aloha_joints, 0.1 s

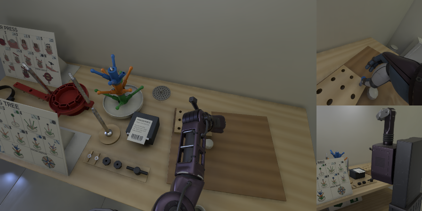R joints 62 68 -64 60 45 -60 96, 534 -606 119, 37 2 -93, 6 -100 0, 26, tips 12 20 105, 20 58 105, 5 59 105, -8 34 55, -18 33 50. Torso joints 653. Base. Camera 188 -435 747, 56 6 -83, 4 -100 -5
[1.085, 1.186, -1.121, 1.046, 0.781, -1.052, 1.674, 0.32, 0.012, 0.020, 0.105, 0.020, 0.058, 0.105, 0.005, 0.059, 0.105, -0.008, 0.034, 0.055, -0.018, 0.033, 0.050, 0.653, 0.000, 0.000, 0.000]

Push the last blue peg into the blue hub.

[1.073, 1.173, -1.122, 1.026, 0.778, -1.032, 1.677, 0.32, 0.012, 0.020, 0.105, 0.020, 0.058, 0.105, 0.005, 0.059, 0.105, -0.008, 0.034, 0.055, -0.018, 0.033, 0.050, 0.653, 0.000, 0.000, -0.001]
